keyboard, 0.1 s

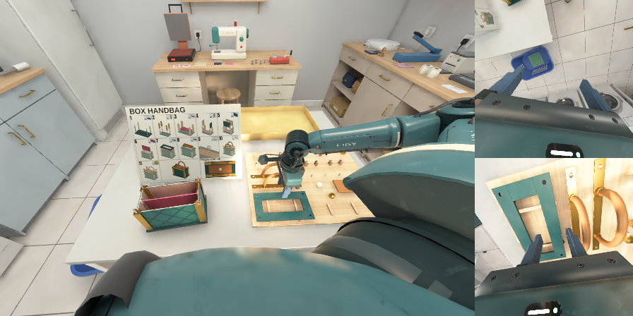R 162 513 347, 0 100 0, -5 0 100, 46. L -547 156 125, 0 100 0, -39 0 -92, 110. Base. Head -29 46. Camera 582, 0 72 70, 100 0 0

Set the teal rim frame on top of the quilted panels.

R> f8
